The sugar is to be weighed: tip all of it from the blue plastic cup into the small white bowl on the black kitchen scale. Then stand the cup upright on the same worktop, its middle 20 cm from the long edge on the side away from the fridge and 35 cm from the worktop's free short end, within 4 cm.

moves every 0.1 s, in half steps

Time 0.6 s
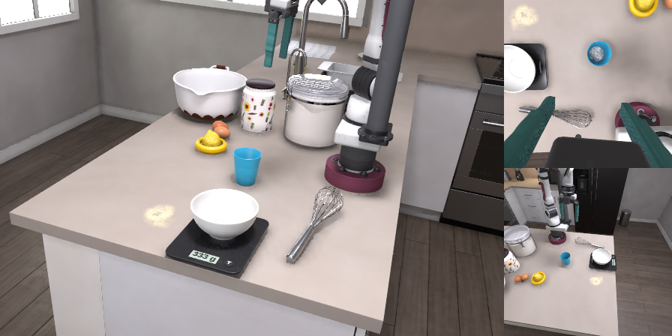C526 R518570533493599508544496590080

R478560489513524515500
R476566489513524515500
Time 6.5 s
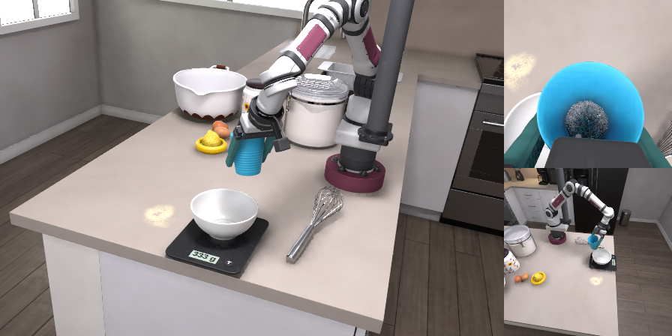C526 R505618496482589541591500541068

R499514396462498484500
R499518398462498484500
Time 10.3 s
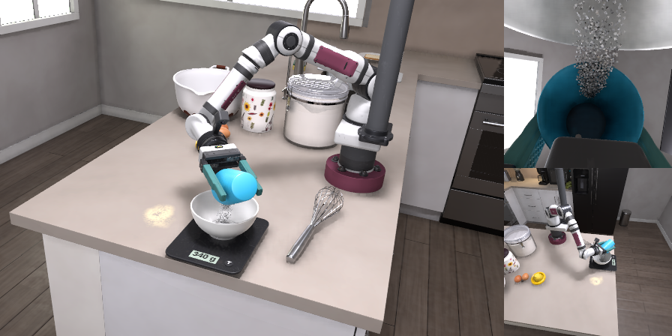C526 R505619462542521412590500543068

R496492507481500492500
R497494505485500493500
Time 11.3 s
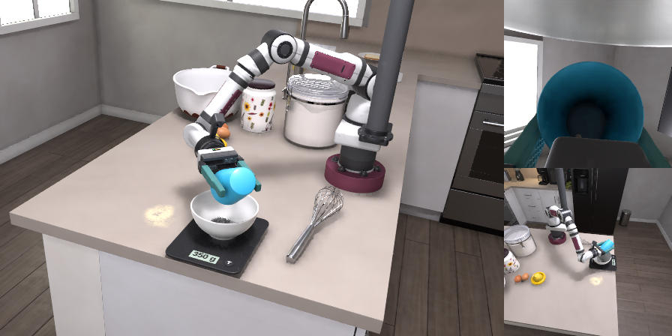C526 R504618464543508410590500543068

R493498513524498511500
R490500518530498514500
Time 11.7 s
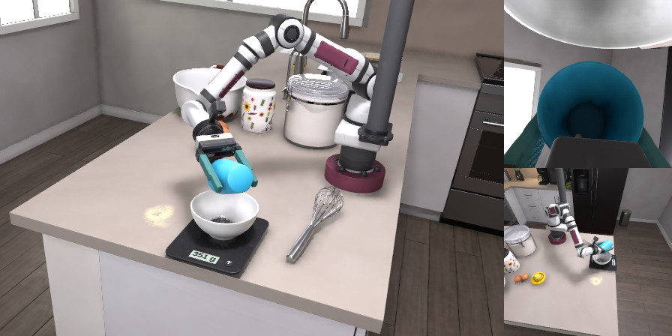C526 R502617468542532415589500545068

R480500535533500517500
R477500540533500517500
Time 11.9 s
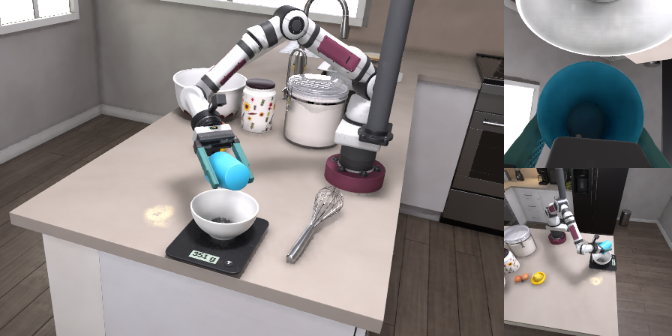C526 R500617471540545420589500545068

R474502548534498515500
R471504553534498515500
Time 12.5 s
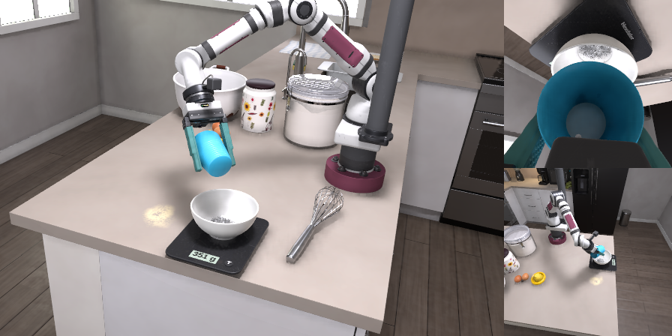C526 R490618488530575441589500546068

R460510575533498517500
R457512577535498518500
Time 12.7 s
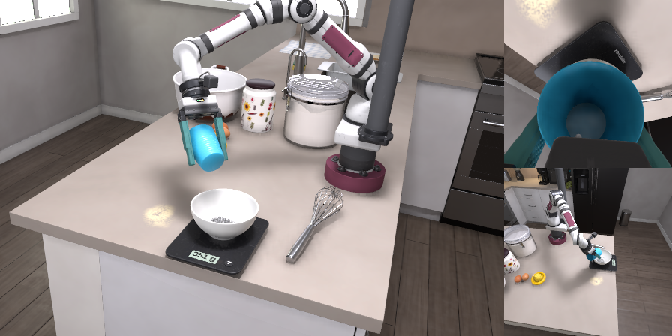C526 R484619498524585453588500547068

R455512580535498518500
R454514582535498518500
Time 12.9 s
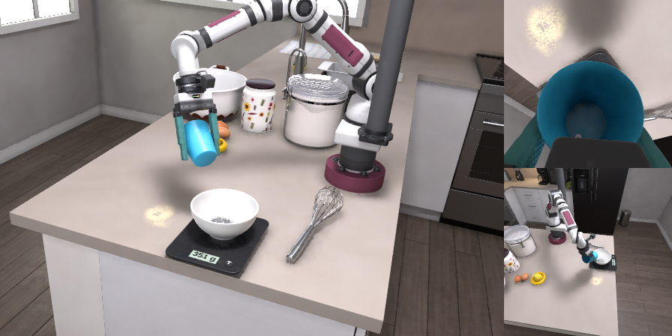C526 R479621507519592465588500547068

R454514582535500518500
R455516580535500518500
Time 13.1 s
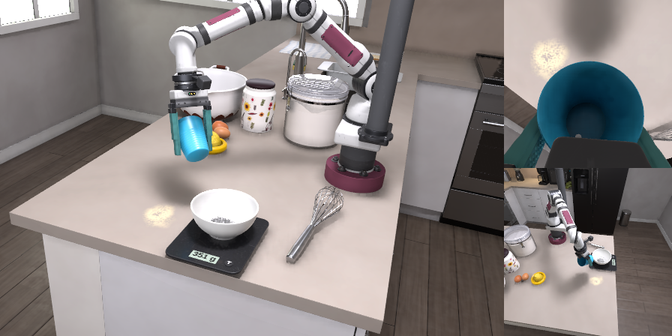C526 R475622513514595473588500547068

R455518580533498517500
R457520581533498517500
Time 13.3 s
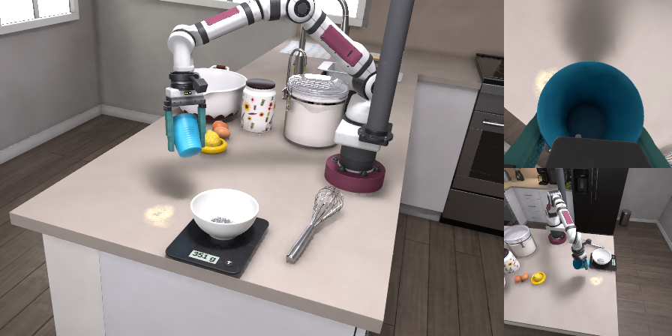C526 R468624524506599488588501548068

R457522579535498518500
R458522575535498518500
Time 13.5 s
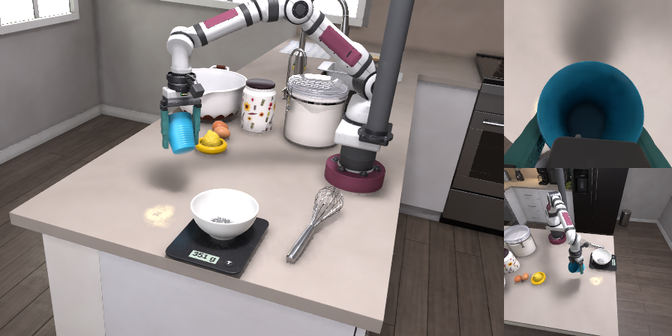C526 R464626533499600500588500548068

R459522571535498518500
R461524568535498518500
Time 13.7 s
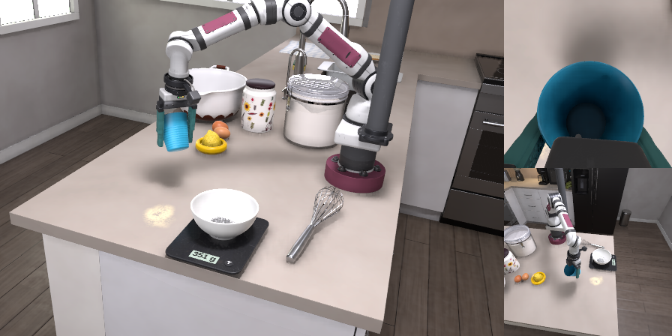C526 R459628540493599512587500549068

R465526562535498518500
R469528559535498520500
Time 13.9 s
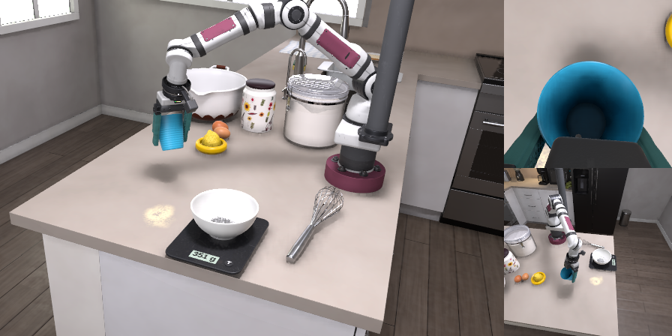C526 R455631547486596524587500549068

R472528554535500520500
R474528548533500517500
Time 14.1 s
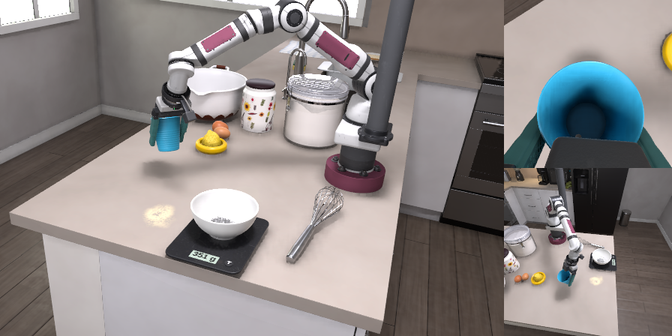C526 R451633553479591536587500550068

R476534544533498517500
R479540541533498517500
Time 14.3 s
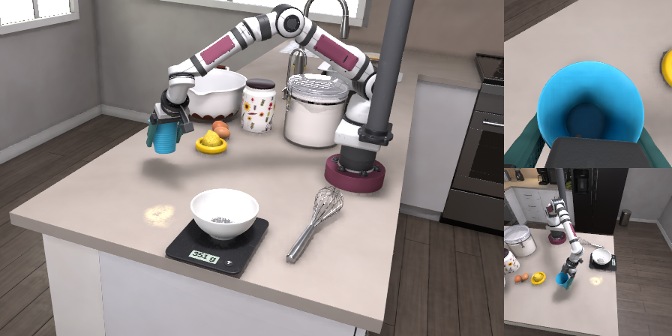C526 R448637558473585546587500550068

R481550531524498513500
R487560524513498507500
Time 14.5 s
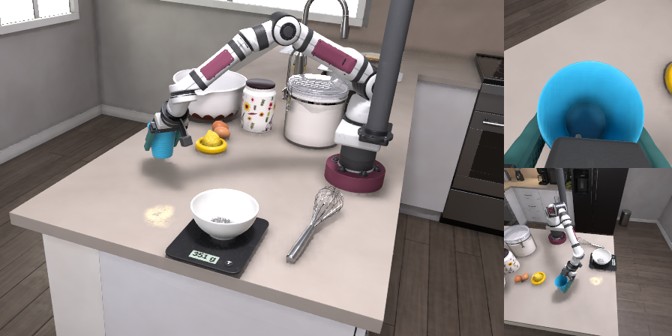C526 R446642562469578554586500550068

R493558515505498503500
R498548508
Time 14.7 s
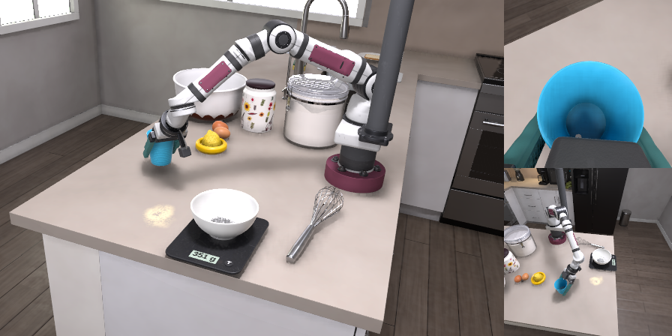C526 R445648563467577555586500551068

R502534502
R502520500
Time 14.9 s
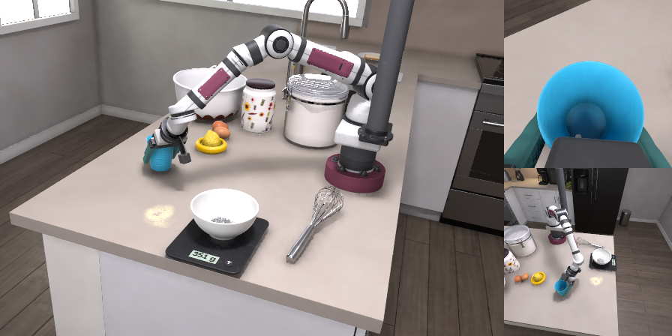C526 R445652564467576555586500551068

R500510500
hold
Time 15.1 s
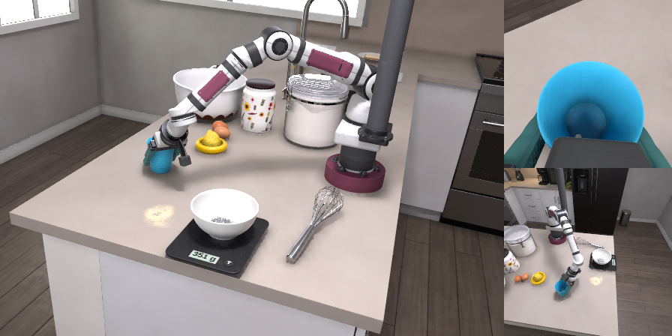C526 R445653564467576555586500551068

hold
R500502500500500500512
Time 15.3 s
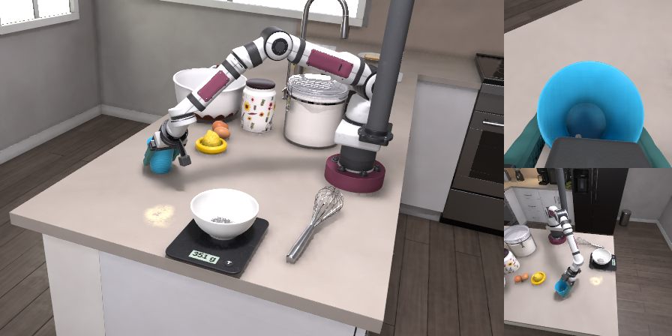C526 R445653564467577555586500551068

hold
R500500500
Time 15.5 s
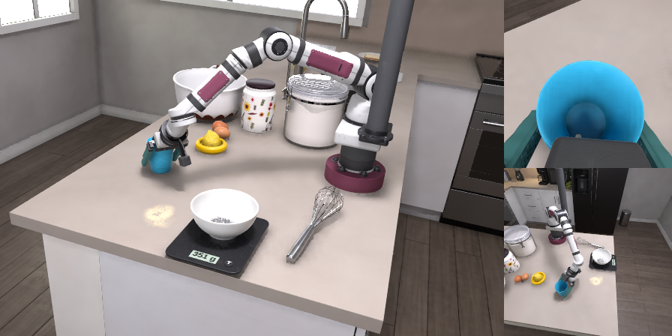C526 R445653564467577555586500551080

hold
R500498498
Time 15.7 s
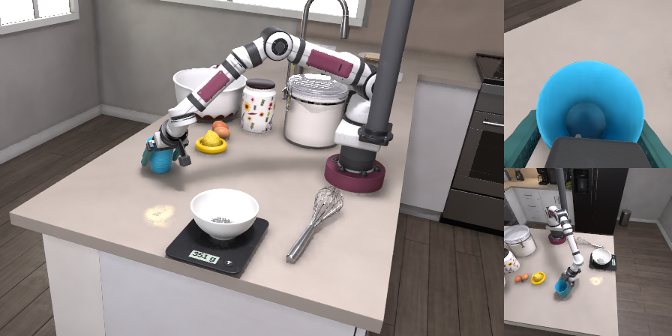C526 R445653564467577555586500551080

R506488491
R512472482
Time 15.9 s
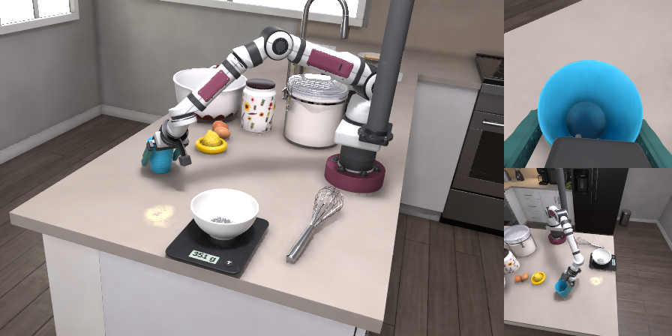C526 R445652563467577555586500551080

R516452473
R520436463
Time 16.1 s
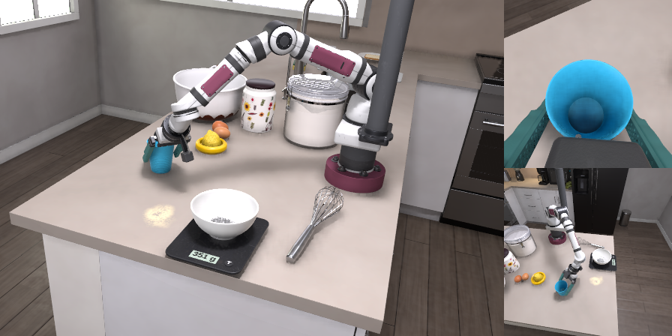C526 R447647560467576555586500551080

R522424462
R522414464
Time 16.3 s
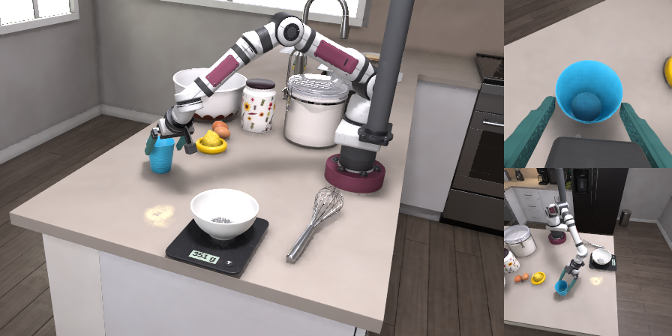C526 R449641557467576555586500551080

R519410467
R519412469
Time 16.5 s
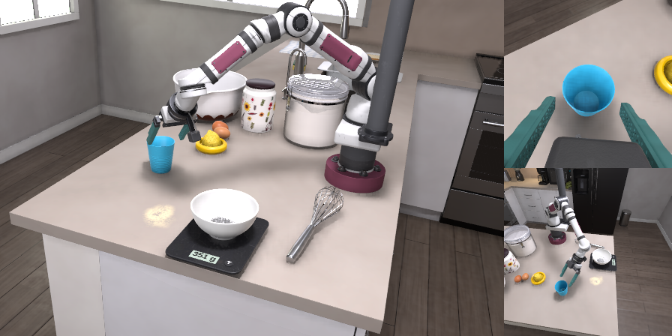C526 R451631553466576555586500552080

R515428477
R509448486
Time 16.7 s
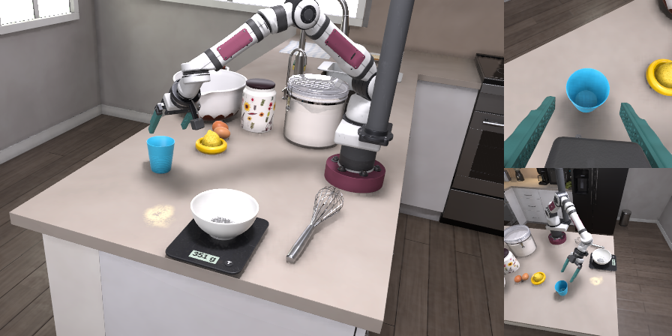C526 R454621549466577555586500552080

R503472495
hold
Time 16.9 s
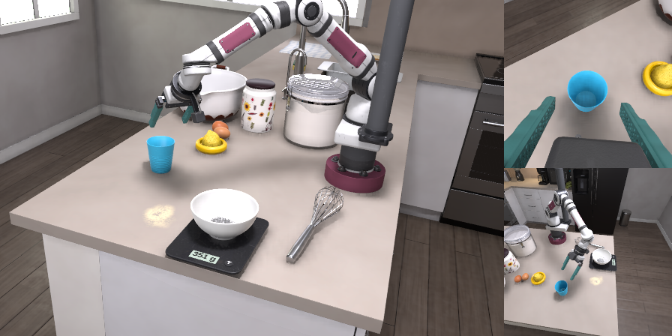C526 R454617549467577555586500551080

hold
R500500500
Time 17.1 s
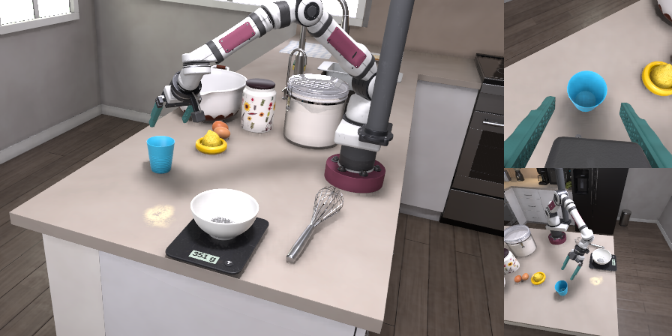C526 R454617549467577555586500551080

hold
hold
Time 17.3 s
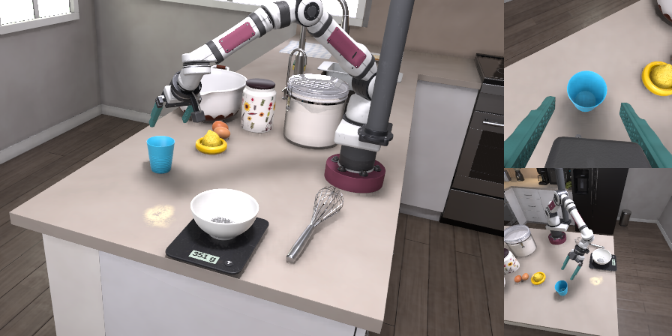C526 R454617549467577555586500551080

hold
hold
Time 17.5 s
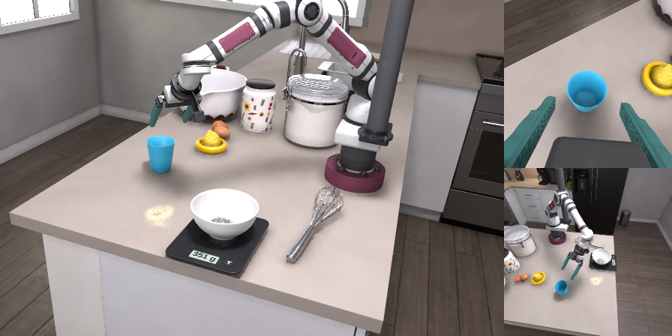C526 R454617549467577555586500551080

hold
hold
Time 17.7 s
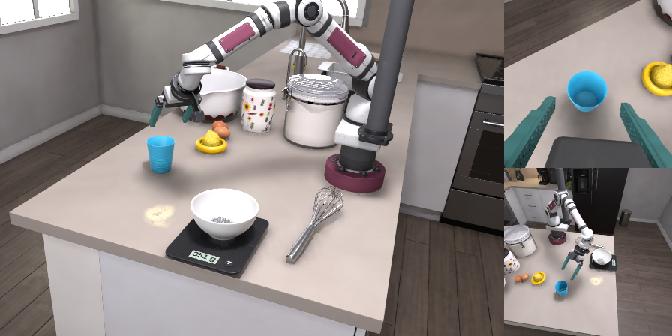C526 R454617549467576555586500551080

done
